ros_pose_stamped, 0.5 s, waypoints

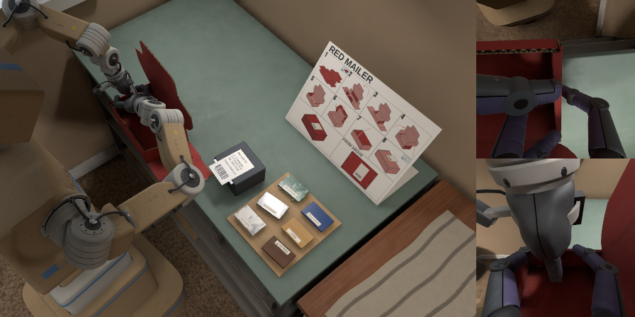R 447 178 853, 18 87 -47, 98 -21 0, 55, tips 0 -36 146, 0 36 147. L 456 185 799, 16 -3 -99, 19 98 0, 2, tips 0 13 143, 0 -6 141. Base. Camera -7 -754 1985, 39 37 -84, 69 -73 0
right_pose: {position: {x: 0.4467, y: 0.1781, z: 0.8532}, orientation: {x: -0.665, y: -0.539, z: -0.401, w: 0.325}}
right_gripper: {position: 0.0554}
right_thumb: {thumb_x: 0.0000, thumb_y: -0.0361, thumb_z: 0.1464}
right_index: {index_x: 0.0000, index_y: 0.0358, index_z: 0.1465}
left_pose: {position: {x: 0.4560, y: 0.1854, z: 0.7990}, orientation: {x: 0.096, y: 0.992, z: -0.008, w: 0.081}}
left_gripper: {position: 0.0023}
left_thumb: {thumb_x: 0.0000, thumb_y: 0.0126, thumb_z: 0.1429}
left_index: {index_x: 0.0000, index_y: -0.0063, index_z: 0.1407}
base: {forward: 0.0000, left: 0.0000, turn_left: 0.000}

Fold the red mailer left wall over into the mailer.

right_pose: {position: {x: 0.4466, y: 0.1782, z: 0.8341}, orientation: {x: -0.665, y: -0.539, z: -0.401, w: 0.325}}
right_gripper: {position: 0.0557}
right_index: {index_x: 0.0000, index_y: 0.0363, index_z: 0.1469}
left_pose: {position: {x: 0.4552, y: 0.1853, z: 0.7970}, orientation: {x: 0.096, y: 0.992, z: -0.007, w: 0.079}}
left_gripper: {position: 0.0000}
left_thumb: {thumb_x: 0.0000, thumb_y: 0.0027, thumb_z: 0.1393}
left_index: {index_x: 0.0000, index_y: 0.0052, index_z: 0.1360}
